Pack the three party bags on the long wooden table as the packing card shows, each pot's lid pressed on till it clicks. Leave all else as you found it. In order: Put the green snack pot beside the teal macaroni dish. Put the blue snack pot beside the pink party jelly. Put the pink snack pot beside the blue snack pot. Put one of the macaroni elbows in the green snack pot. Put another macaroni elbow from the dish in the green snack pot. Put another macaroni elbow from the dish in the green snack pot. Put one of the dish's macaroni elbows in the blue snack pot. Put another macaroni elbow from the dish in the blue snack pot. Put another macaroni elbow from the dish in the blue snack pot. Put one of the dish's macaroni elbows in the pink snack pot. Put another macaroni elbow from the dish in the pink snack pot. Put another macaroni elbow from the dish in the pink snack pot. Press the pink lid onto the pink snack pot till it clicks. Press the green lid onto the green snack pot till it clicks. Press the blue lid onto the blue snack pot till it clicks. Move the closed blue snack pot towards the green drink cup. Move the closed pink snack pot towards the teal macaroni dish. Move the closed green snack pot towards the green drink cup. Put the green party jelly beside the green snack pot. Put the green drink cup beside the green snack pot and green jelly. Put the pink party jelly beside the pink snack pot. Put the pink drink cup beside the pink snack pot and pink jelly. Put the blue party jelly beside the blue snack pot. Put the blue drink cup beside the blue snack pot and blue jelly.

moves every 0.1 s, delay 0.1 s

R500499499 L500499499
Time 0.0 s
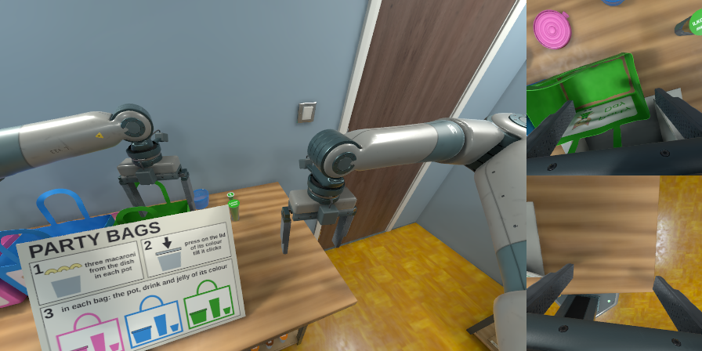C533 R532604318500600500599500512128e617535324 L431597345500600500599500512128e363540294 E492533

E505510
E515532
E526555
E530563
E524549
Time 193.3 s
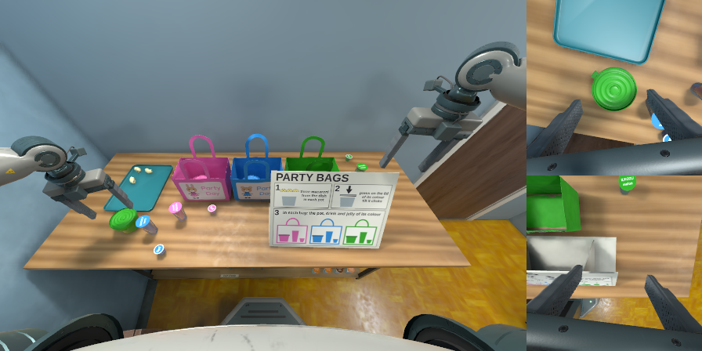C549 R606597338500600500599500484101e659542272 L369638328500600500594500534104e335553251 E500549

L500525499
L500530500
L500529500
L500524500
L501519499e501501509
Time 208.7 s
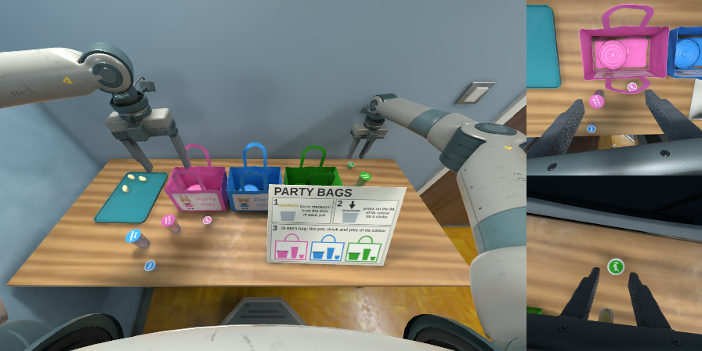C549 R614648403500600500600500499047e621564318 L429597340501600500599499512098e357530296 E500549

L489499496500498501500
L497499498
hold
hold
hold
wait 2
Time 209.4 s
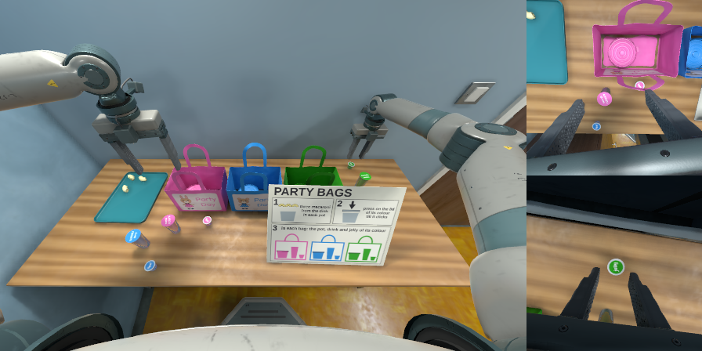C549 R614648403500600500600500499047e621564318 L425598338500600500599500514098e354531291 E500549

L502499499
hold
R500499498
hold
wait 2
R501509499
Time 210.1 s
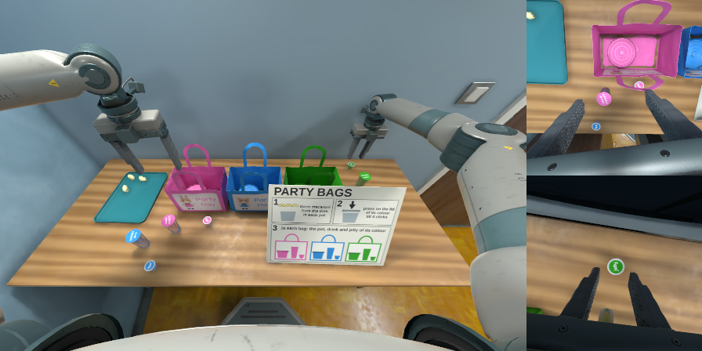C549 R614648402500600500600500499047e621564318 L425598338500600500599500514098e354531291 E500549

R502520500
R502527500
R502527500500501501500
R501524499
R500520499
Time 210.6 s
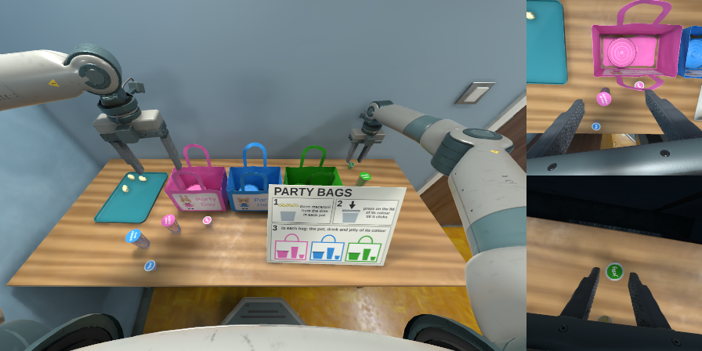C549 R615656403500600500600500499047e618569319 L425598339500600500599500514098e354531291 E500549

R500513498
hold
hold
R500499499501500499481
hold
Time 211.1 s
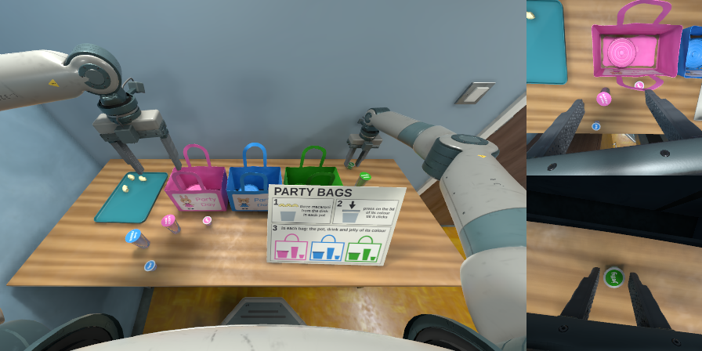C549 R615661403499600500600501498047e616572320 L425598338500600500599500514098e354531291 E500549

R500499498500500500500
hold
R500497498
R499488498500500500494e498492503
R498475497500499500500
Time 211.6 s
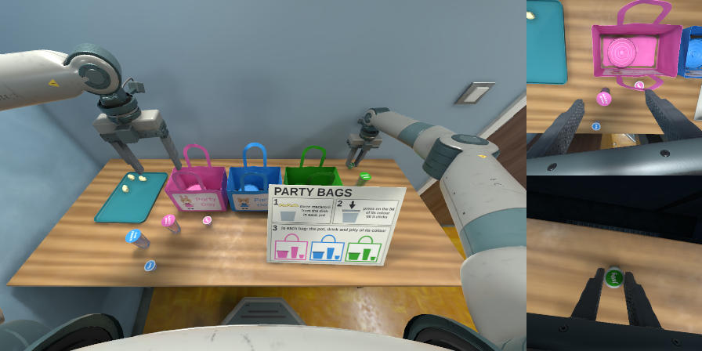C549 R615661403500600500600500498032e616572320 L425598338500600500599500514098e354531291 E500549

R493460491500497500500
R486451482500495500500
R477449473500492500500
R470452465500489500500e529472482
R466455460499488501500e526474481
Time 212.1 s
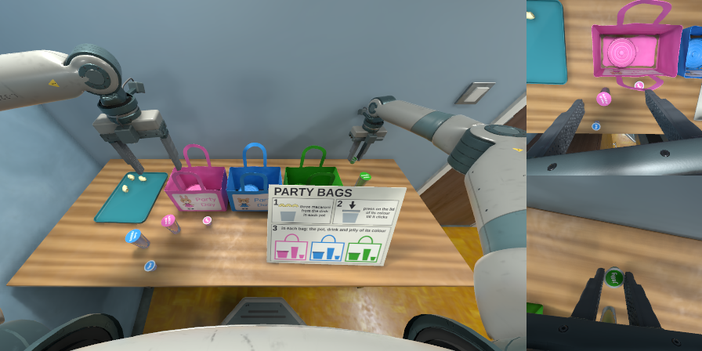C549 R611647399500600501600500503032e625563315 L425598338500600500599500514098e354531291 E500549

R464457458499487501500e522475483
R464457458499487501500
R464457458499487501500
R464457458499487501500
R464457458499487500500
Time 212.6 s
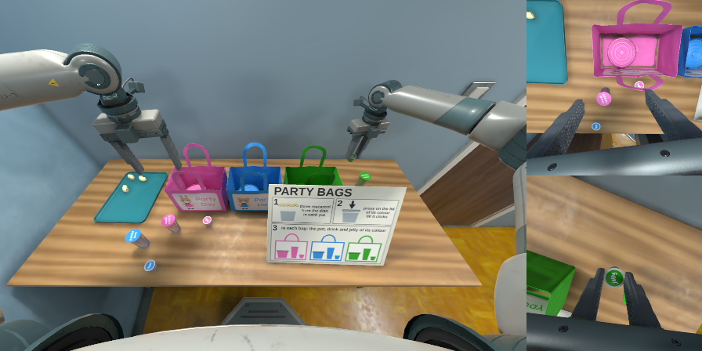C549 R596628383500600501598500522032e636552307 L425597339500600500599500514098e354531292 E500549

R463459458498487500500
R463459457498487500500
R462460457498486500500e500480498
R462461457499486501500
R461462457499486501500
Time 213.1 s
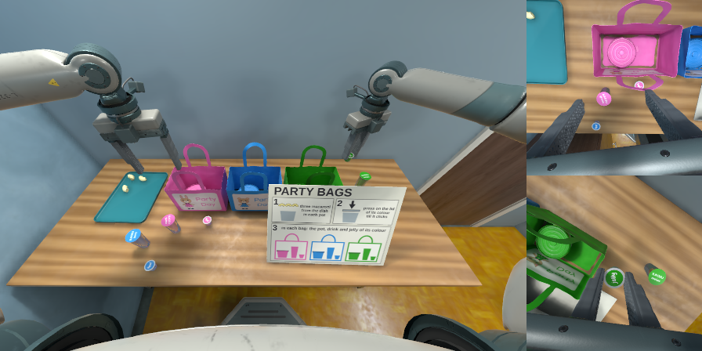C549 R581611366500600501592499539032e639544303 L425597339500600500599500514098e354531292 E500549

R463465458499487501500
R470479465499489500500
R478493475499492500500
R487502485
hold
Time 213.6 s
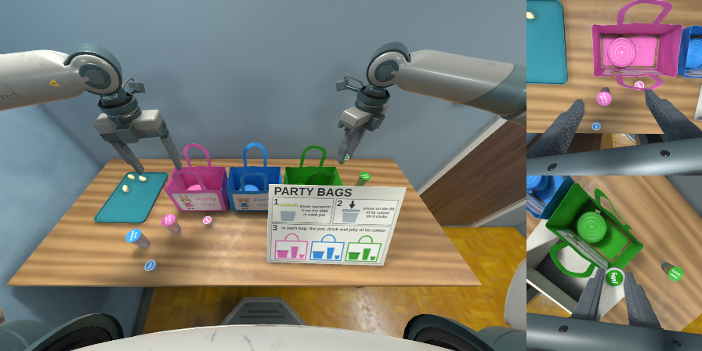C549 R567600351500600501584499555032e638538304 L425597339500600500599500514098e354531292 E500549

hold
hold
hold
R500510499
R500521499
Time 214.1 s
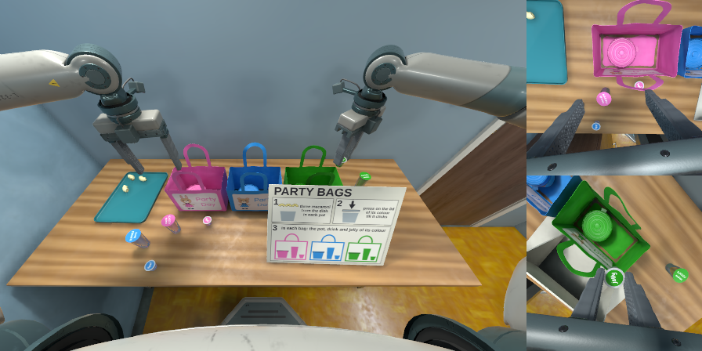C549 R566601349500600500583500556032e637539304 L425597339500600500599500514098e354531292 E500549

R501537499e501518502
R501547500e501521502
R501554499e501525502
R500556499e498528504
R500557499e499529503
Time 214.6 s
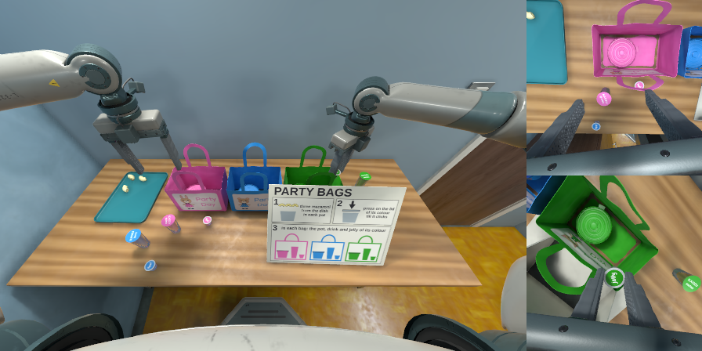C549 R566618350500600499583500556032e638545305 L425597339500600500599500514098e354531292 E500549

R500557499e498529503 Le501501502
R500557499e497528503
R500557498
R500555498
R500551498
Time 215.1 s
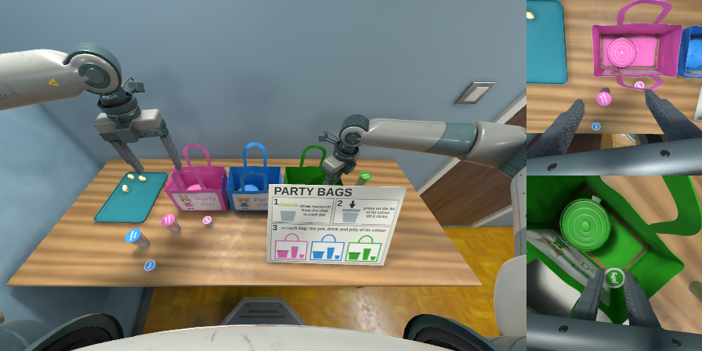C549 R566643349500600499583500556032e637557306 L425597339500600500599500514098e354531292 E500549

R500540499
R500530499
R500521499
R500517499501500500510
R500511499501500500507
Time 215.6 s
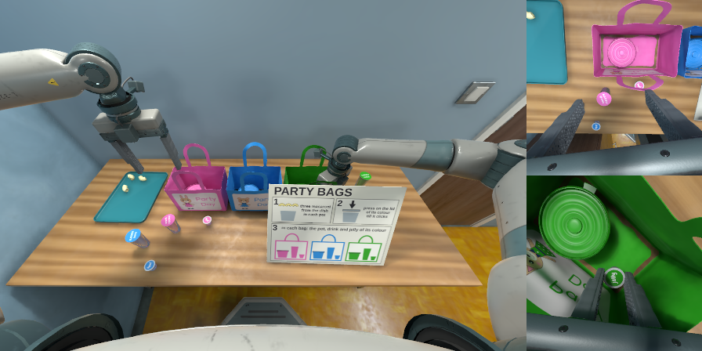C549 R566658349500600500583500556032e635566306 L425597339500600500599500514098e354531292 E500549

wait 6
R501499500
hold
hold
hold
R500487499
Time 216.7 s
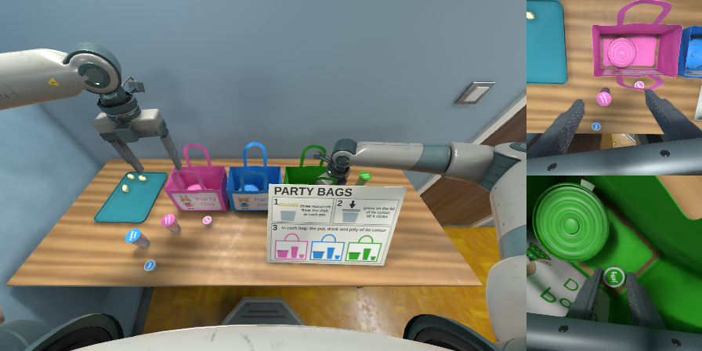C549 R566660350500600500583500556039e635568306 L425597339500600500599500514098e354531292 E500549

R500474499
R500455499e505476499
R501442499e505469499
R500433499e503464500
R500429499
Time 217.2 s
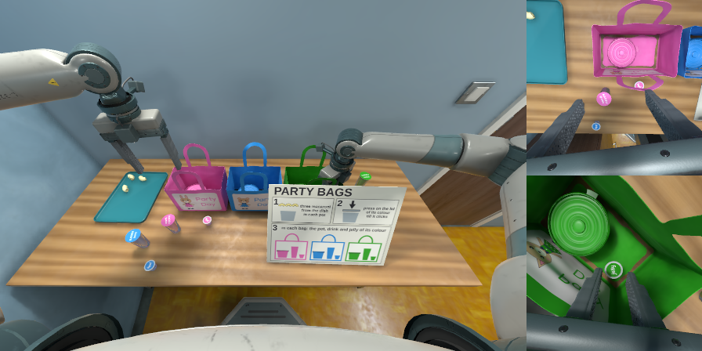C549 R566648350500600501583500556039e637561306 L425597339500600500599500514098e354531292 E500549

R500429499
R501429499
R500429499
R500428499e498466499
R501429499e496464499
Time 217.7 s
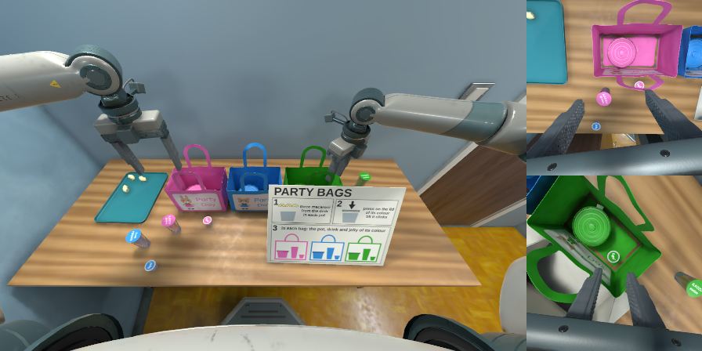C549 R566619350500600501583500556039e638548304 L425598339500600500599500514098e354532292 E500549

R505435500
R519465507
R534500514499501500523
R547528520499502500500
R552540523500503500500
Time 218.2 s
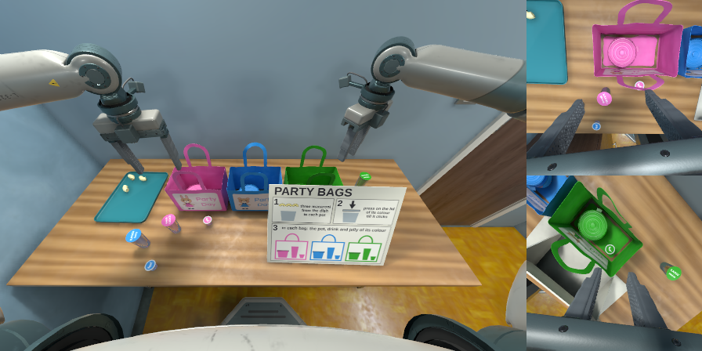C549 R571598352500600500583500556056e640538302 L425597339500600500599500514098e354532292 E500549

R553543523500503500500
R552542522e512520488
R551542522501503499500e510516489
R551542522501503499500
R551542522
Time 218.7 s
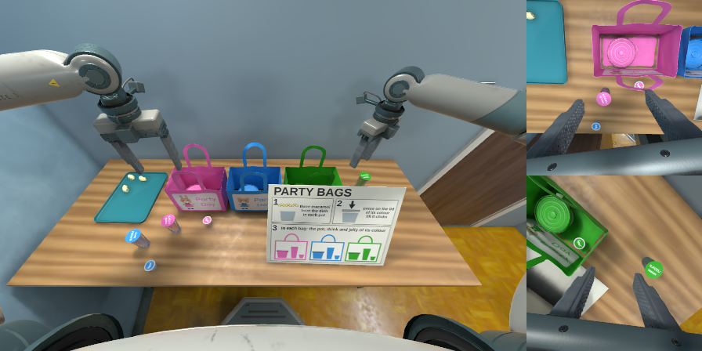C549 R592616362499600499585501553062e646547295 L425597339500600500599500514098e354532292 E500549

R550541522501502500500
R543535519501502500500
R533527514501502499500
R519515508
hold
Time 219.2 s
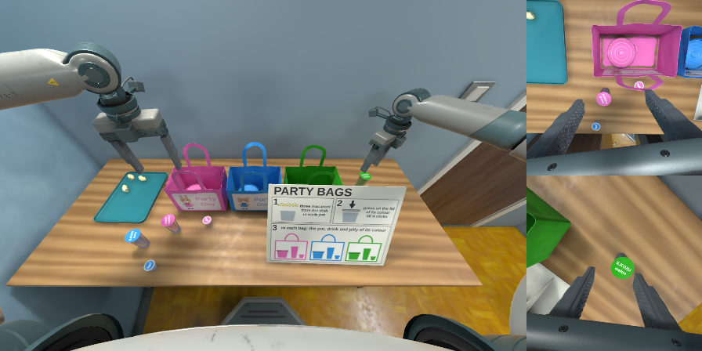C549 R611632370499600499587501550062e647553293 L425597339500600500599500514098e354531292 E500549

R502501501
hold
hold
hold
R499511499
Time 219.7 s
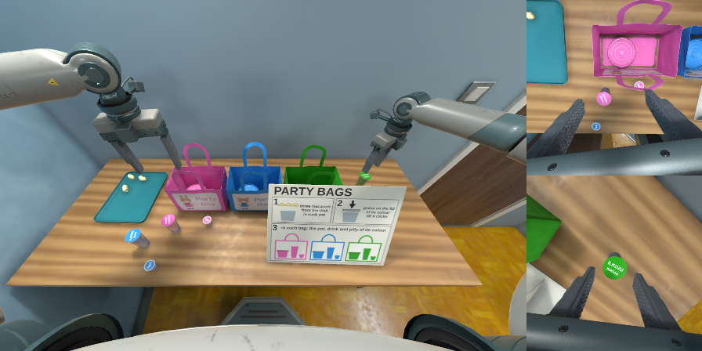C549 R614633371500600500587500549062e647554293 L425597339500600500599500514098e354531292 E500549

R499523499
R500532498
R501533499501501500500
R501529499e496510504
R500523499
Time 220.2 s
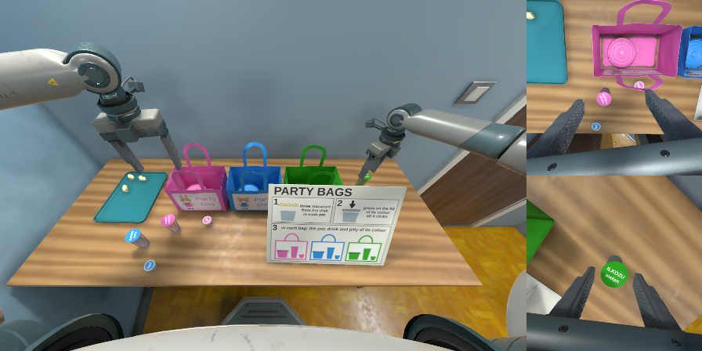C549 R614644371500600500587500549062e647558294 L425597339500600500599500514098e354531292 E500549

R500514499
R500507498
hold
R499499499500500500480
hold
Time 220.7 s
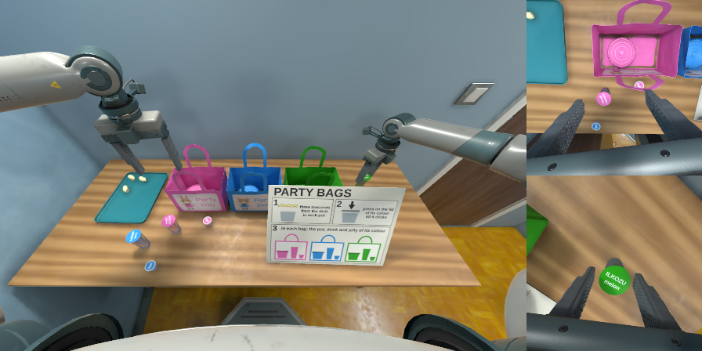C549 R614650371500600500587500549062e646561294 L425598339500600500599500514098e354532292 E500549

hold
hold
R500497499
R500488499500500500495
R499476499
R493460497500499500500
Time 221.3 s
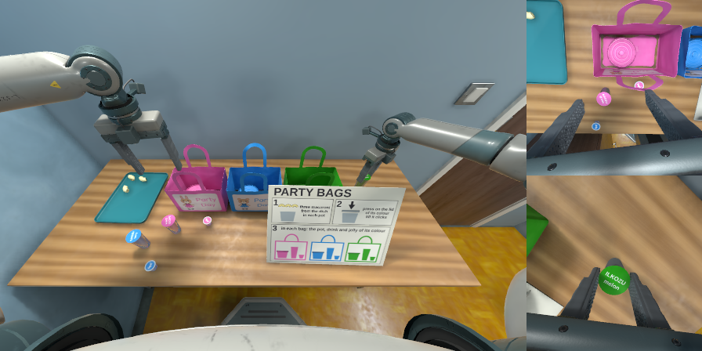C549 R614649371500600500587500549046e646560294 L425598339500600500599500514098e354532292 E500549

R485449495500497500500
R474445492500496500500
R465445490500495500500e495477506 Le501500501
R460447488500494500500e493478509
R458448488499494500500e490478512
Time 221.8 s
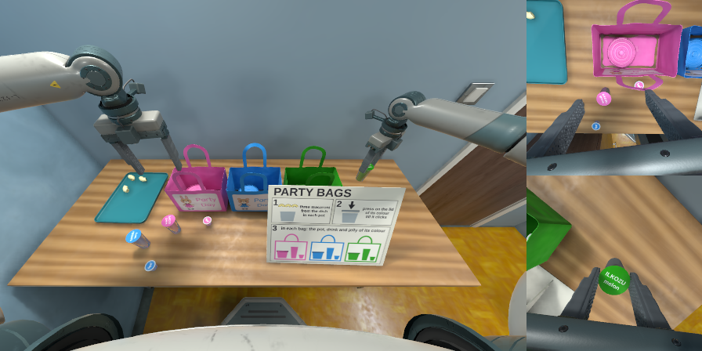C549 R607630370500600501585500552046e647554294 L425598339500600500599500514098e354532292 E500549

R458449488499494501500e489478512
R457449488499494501500
R456450487500494500500
R455451487500493500500
R453453486500493500500
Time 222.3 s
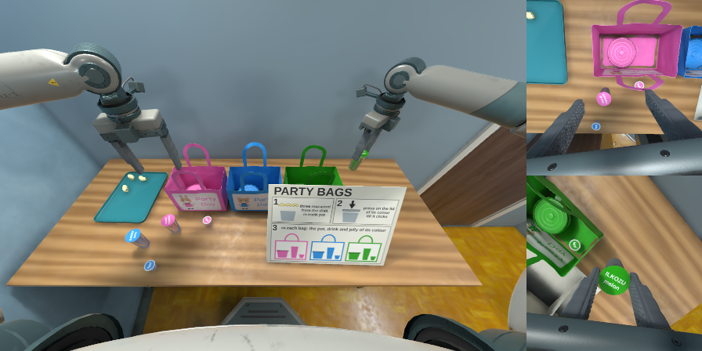C549 R589608365500600501581500559046e643543298 L425597339500600500599500514098e354531292 E500549

R452457486499493500500
R448463485499493500500e474478522
R449474485499493500500e473481522
R459501488500494501500
R475528492500496501500
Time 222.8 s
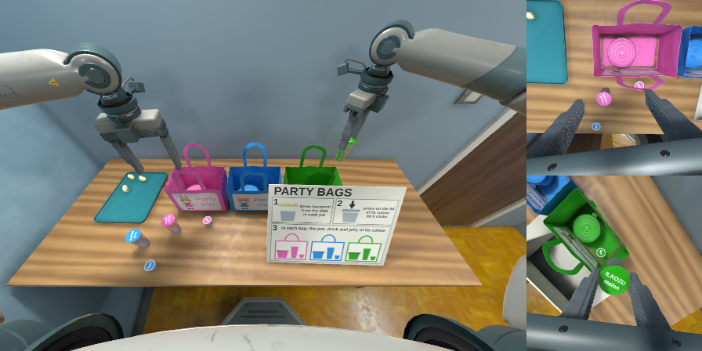C549 R568592360500600500574500567046e634534306 L425597339500600500599500514098e354531292 E500549

R489541495
R497538498 L502499499
R500523498
hold
R500502498
